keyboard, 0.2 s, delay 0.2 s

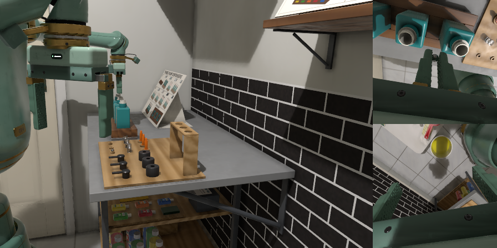R -179 118 460, -1 100 0, -96 0 29, 110. L -292 174 1320, 1 100 -1, 31 -1 -95, 10. Base. Camera 375, 1 23 97, 100 -3 0

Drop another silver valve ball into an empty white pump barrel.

L> a1 f1 w11 x10
